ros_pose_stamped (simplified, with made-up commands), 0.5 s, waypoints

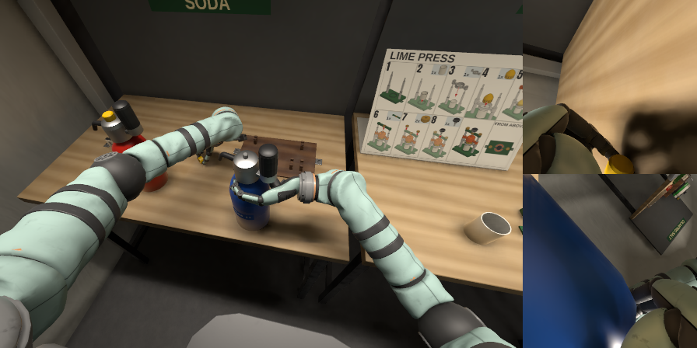R 430 123 174, 49 87 1, -87 49 1, 49, tips 7 10 105, 15 77 105, 3 66 105. L 593 335 16, -35 25 -90, -57 -82 0, 10, tips 13 -23 104, 13 -54 105, 5 -37 56. Base. Head 12 43. Camera 150 18 558, 60 15 -78, 21 -98 -3
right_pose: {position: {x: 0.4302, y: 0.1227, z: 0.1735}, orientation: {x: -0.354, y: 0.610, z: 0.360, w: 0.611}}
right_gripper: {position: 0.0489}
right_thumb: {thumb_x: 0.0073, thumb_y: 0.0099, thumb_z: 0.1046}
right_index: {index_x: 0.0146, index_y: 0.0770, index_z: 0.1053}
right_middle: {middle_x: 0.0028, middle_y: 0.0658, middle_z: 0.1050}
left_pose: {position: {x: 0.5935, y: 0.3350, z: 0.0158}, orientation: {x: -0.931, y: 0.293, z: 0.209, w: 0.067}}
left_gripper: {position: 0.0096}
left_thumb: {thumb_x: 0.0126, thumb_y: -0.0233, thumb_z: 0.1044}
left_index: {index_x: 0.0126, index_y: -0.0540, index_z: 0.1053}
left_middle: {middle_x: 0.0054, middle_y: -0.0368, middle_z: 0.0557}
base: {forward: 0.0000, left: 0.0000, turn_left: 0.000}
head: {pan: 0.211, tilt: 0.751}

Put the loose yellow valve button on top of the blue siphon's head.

right_pose: {position: {x: 0.4322, y: 0.1215, z: 0.1680}, orientation: {x: -0.357, y: 0.610, z: 0.357, w: 0.611}}
right_gripper: {position: 0.0342}
right_thumb: {thumb_x: 0.0160, thumb_y: 0.0340, thumb_z: 0.1016}
right_index: {index_x: 0.0172, index_y: 0.0579, index_z: 0.1064}
right_middle: {middle_x: 0.0035, middle_y: 0.0576, middle_z: 0.1029}
left_pose: {position: {x: 0.5907, y: 0.3297, z: 0.0755}, orientation: {x: -0.923, y: 0.336, z: 0.186, w: 0.031}}
left_gripper: {position: 0.0000}
left_thumb: {thumb_x: 0.0129, thumb_y: -0.0298, thumb_z: 0.1031}
left_index: {index_x: 0.0131, index_y: -0.0475, index_z: 0.1038}
left_middle: {middle_x: 0.0053, middle_y: -0.0368, middle_z: 0.0551}
base: {forward: -0.0002, left: 0.0000, turn_left: 0.000}
head: {pan: 0.208, tilt: 0.752}
